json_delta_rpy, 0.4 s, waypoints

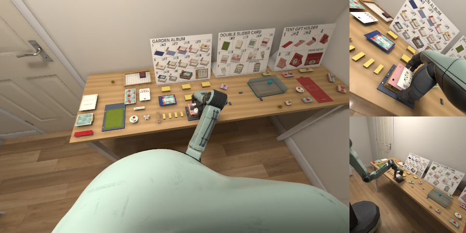R 509 -312 60, 3 -1 -100, 98 -17 3, 78, tips 20 7 148, 31 104 150, 8 105 150, -13 50 70. Base. Head -19 58. Camera 96 -23 720, 51 -18 -84, -33 -94 0

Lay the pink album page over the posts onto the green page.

{"arm": {"position": {"x": 0.0, "y": -0.2, "z": -2.8}, "rotation": {"roll": 0.0, "pitch": 0.1, "yaw": 0.0}, "grip": 0.55, "thumb": {"thumb_x": -0.3, "thumb_y": 6.1, "thumb_z": 0.1}, "index": {"index_x": -0.3, "index_y": -4.5, "index_z": 0.1}, "middle": {"middle_x": -0.1, "middle_y": -3.5, "middle_z": -0.5}, "ring": {"ring_x": 0.0, "ring_y": -0.8, "ring_z": 0.6}}}
